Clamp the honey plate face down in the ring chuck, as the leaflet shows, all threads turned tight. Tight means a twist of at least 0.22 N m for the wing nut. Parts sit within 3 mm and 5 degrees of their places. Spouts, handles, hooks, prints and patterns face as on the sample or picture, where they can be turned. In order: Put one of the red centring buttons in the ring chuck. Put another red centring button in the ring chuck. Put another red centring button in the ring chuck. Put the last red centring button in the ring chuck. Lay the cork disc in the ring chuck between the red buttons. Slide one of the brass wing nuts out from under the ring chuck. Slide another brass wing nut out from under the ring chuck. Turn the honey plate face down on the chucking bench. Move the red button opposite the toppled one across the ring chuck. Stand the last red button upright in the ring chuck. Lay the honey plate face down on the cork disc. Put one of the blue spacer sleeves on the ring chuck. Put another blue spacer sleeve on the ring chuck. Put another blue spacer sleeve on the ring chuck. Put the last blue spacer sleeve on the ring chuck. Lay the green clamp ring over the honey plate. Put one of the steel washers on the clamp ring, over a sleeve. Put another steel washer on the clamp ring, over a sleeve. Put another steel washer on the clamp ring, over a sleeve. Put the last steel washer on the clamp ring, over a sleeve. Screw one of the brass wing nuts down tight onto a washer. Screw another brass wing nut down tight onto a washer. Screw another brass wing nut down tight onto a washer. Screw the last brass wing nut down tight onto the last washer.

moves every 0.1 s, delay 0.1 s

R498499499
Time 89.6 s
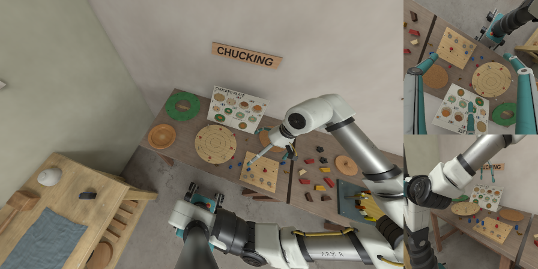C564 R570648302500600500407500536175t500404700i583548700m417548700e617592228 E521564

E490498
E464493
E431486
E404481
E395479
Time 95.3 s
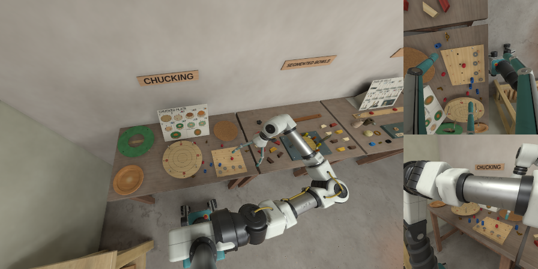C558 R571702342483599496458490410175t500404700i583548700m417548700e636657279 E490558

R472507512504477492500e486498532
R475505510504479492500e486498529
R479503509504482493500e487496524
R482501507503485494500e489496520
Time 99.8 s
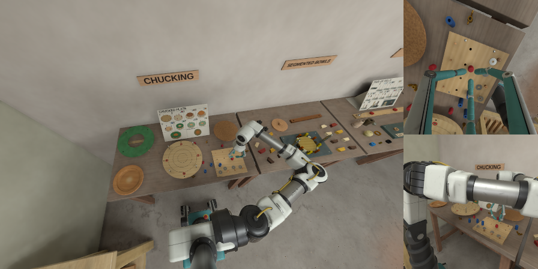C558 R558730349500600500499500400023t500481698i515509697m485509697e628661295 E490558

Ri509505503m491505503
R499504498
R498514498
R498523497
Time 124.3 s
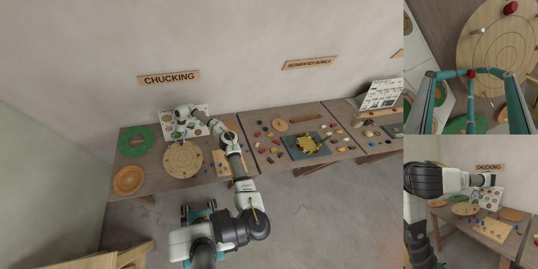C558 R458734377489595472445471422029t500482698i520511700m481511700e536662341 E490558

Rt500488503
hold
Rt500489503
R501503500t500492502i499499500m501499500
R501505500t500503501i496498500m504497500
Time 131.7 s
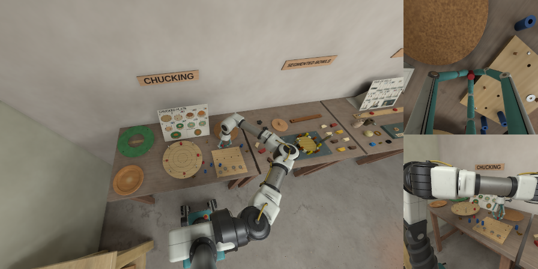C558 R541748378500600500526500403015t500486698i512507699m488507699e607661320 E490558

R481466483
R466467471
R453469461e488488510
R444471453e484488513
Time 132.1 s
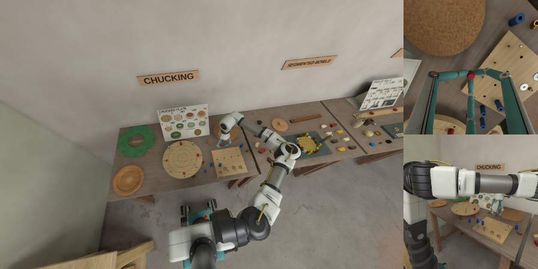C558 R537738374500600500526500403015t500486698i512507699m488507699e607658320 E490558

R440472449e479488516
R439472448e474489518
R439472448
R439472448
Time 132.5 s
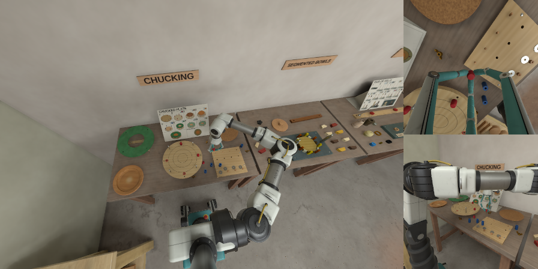C558 R519729360500600500526500403015t500486698i512507699m488507699e600654325 E490558

R439473448
R439473448
R439472448
R439472448e446484520
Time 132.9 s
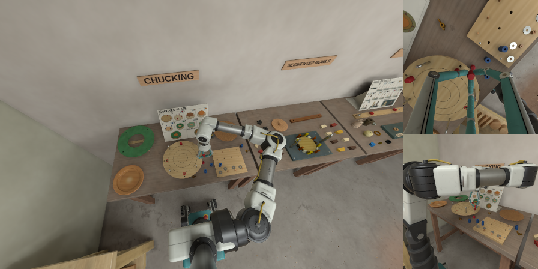C558 R500721344500600500526500403015t500486698i512507699m488507699e587651333 E490558

R439473448e442483518
R439477448e438483515
R441484449e436486511
R450501457
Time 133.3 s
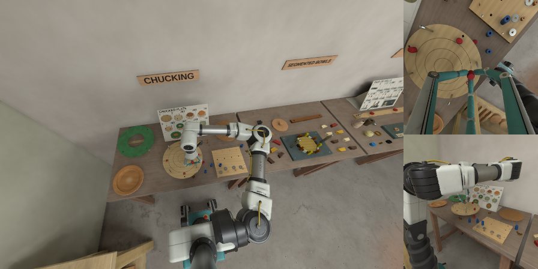C558 R481712328500600500526500403015t500486698i512507699m488507699e568644339 E490558

R462519467
R477530480
R489529490
R496519495
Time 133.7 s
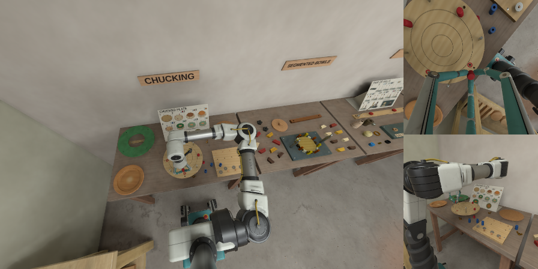C558 R469716317501600500526500403015t500486698i512507699m488507699e553645342 E490558

R498510497
hold
hold
hold
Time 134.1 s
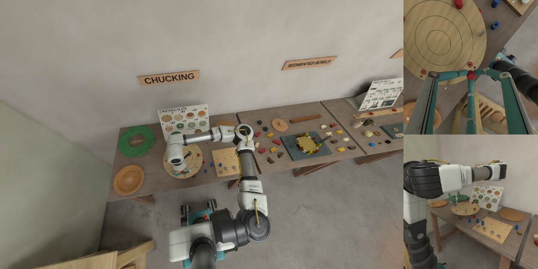C558 R467721316500600500526500403015t500486698i512507699m488507699e552648342 E490558

R500499499
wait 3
R500499500
Rt500513496
hold
hold
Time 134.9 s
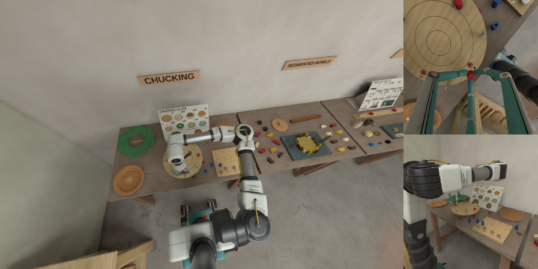C558 R468722316500600500526500403015t500486698i512507699m488507699e552648342 E490558

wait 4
R500507500
R501515502
R502522504
R502524505
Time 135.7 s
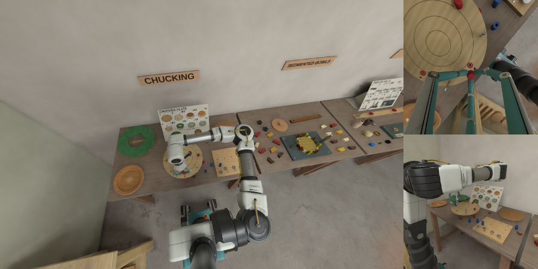C558 R468723317500600500526500403015t500486698i512507699m488507699e552649342 E490558

R501521503
R500517501
R500511500
hold
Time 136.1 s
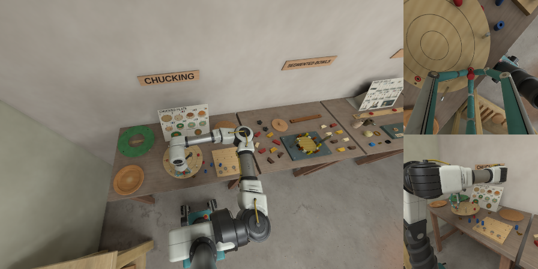C558 R468730318500600500526500403015t500486698i512507699m488507699e553653342 E490558

hold
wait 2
R499500499
R499503499
R499505499
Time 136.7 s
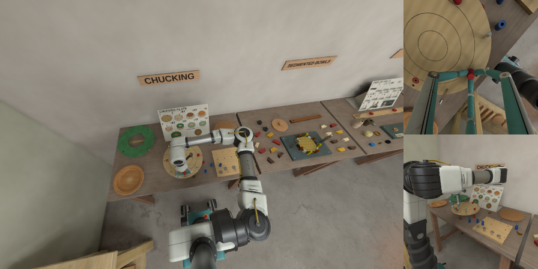C558 R469732318500600500526500403015t500486698i512507699m488507699e554654342 E490558

R499506499
R499507499
R499507499t500510497i486491494m514492494
Rt500503499i495497498m505497498
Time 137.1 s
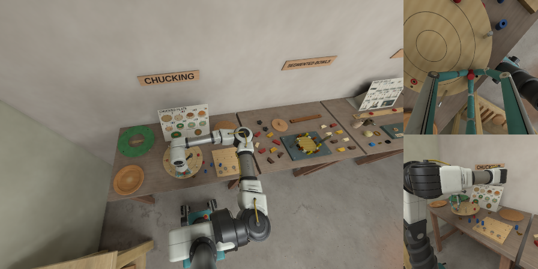C558 R468734318500600500526500403015t500486698i512507699m488507699e553655342 E490558

Rt500499500i501500500m499500500
Rt500499500i501501500m499501500
Rt500498500i501501500m498501500
Rt500498500i501501500m498501500
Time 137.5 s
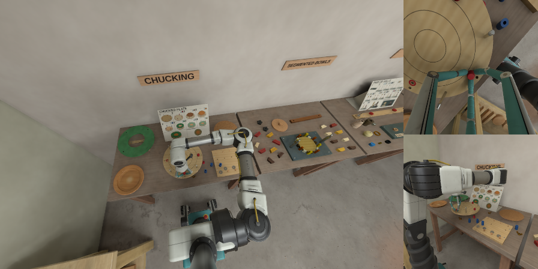C558 R468735318500600500526500403019t500484699i514508699m486508699e553656342 E490558

Rt500494500i505503500m495503500
Rm495503500
hold
Rt500498501
hold
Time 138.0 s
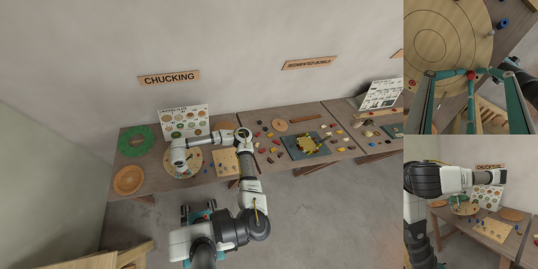C558 R468735318500600500526500403032t500478699i519511699m481511699e553656342 E490558

Rm499500501
Ri501500500
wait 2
R500490499
R500480499t500497500i502502501m497501500
R499464498t500492500i507504501m493504500
R500454499501498501500t500487500i512507501m488507500
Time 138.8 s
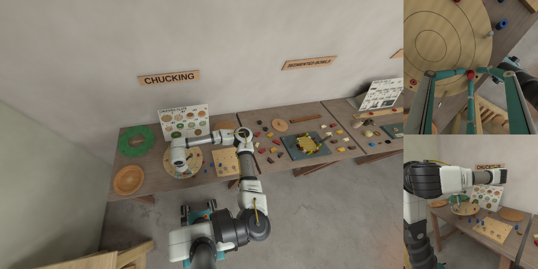C558 R469733318500600500526500403034t500477700i520511699m480511700e554655342 E490558

R508451503504493505500t500484500i515508500m486509500
R519456507507486509500t500483500i516509500m485509500
R531470512510478514500t500487500m489507500
R538484516513473518500
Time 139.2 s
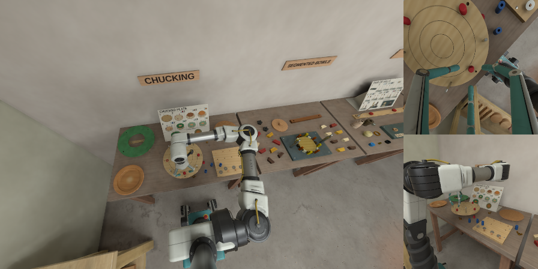C558 R471720319496600503532504405070t500458700i536520700m464521700e559648341 E490558

R542498518515470520500
R544505519516469521500
R544509519516468521500
R544511520516468521500e607528427
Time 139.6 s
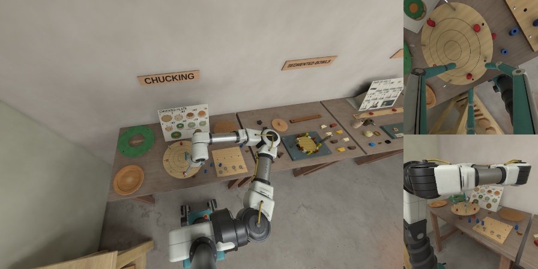C558 R481716326473595512555526421084t500451700i542524700m458524700e587652333 E490558

R543512520516468521500
R542512521516468521500
R540512521515470520500
R538512521515472519500
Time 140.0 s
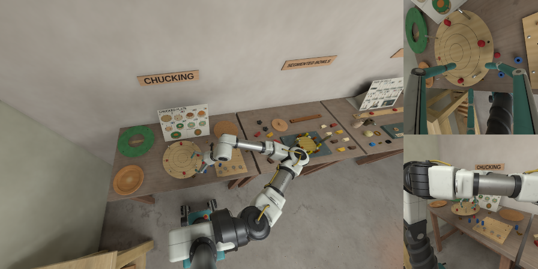C558 R492719332447584513569551449084t500451700i542524700m458524700e618660311 E490558

R536515522515474518500
R535519522514475518500
R533525521514476517500e516520464
R529535519512479515500e508524477
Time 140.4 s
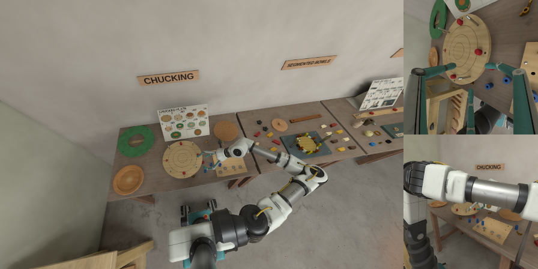C558 R502723338429570505568570479084t500451700i542524700m458524700e631665291 E490558

R523542514510483513500e502526487
R514540508507489509500e499521494
R507532504505494505500
R502519501
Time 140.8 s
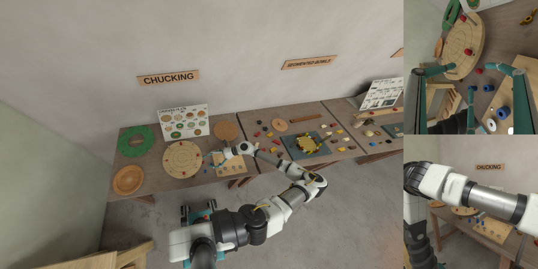C558 R510734343419559496559581500084t500451700i542524700m458524700e632672286 E490558

hold
hold
hold
hold
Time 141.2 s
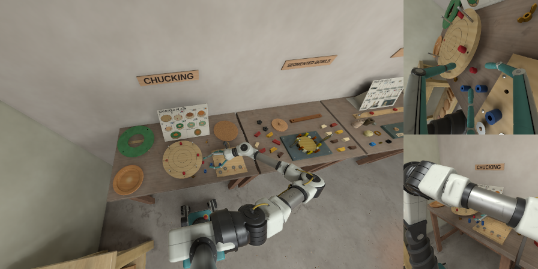C558 R511739343418557496557582503084t500451700i542524700m458524700e632674286 E490558

hold
hold
hold
R498498498
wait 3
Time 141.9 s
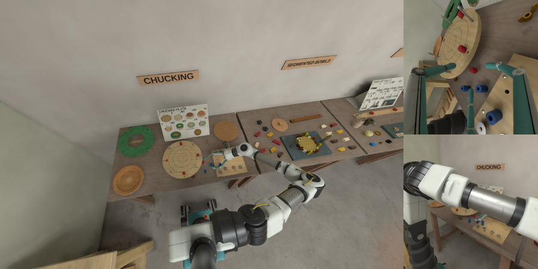C558 R510739343418557496557582503084t500451700i542524700m458524700e632674286 E490558

R499499499
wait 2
R492503499
R486507498
R478511498
R475513498
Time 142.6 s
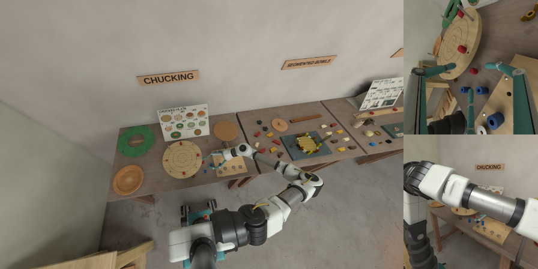C558 R508740343418557496557582503084t500451700i542524700m458524700e631675287 E490558

R476513498
R479511498t500503500i497499500m502498500
R486508498500500499500t500508500i493496500m507496500
R492506498t500512500i489494500m510494500
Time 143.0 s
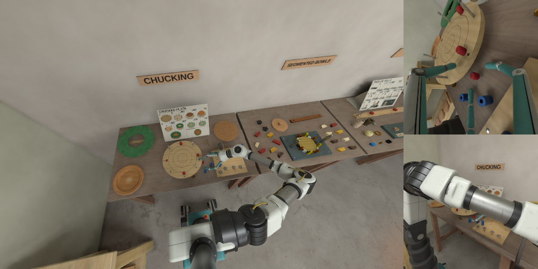C558 R501744343418557496557582503082t500453700i540523700m459524700e628679291 E490558

R497504499t500512500i489494500m511494500
R499505499t500499500i489494500m511494500
R499507499i489493500m511494500
R499508499i489493499m511493499
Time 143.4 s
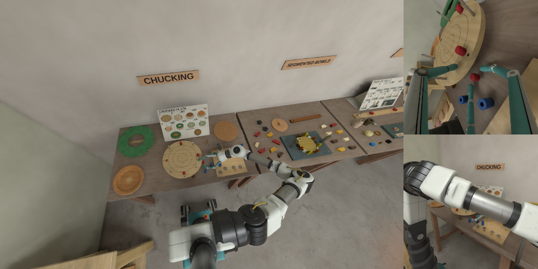C558 R500745343418557496557582503060t500455700i527516700m472516700e627681292 E490558

Rt500501500i488493500m511493500
Rt500501500i490494500m511493500
Rt500505500i497499499m502499499
Rt500510499i496498497m504498497
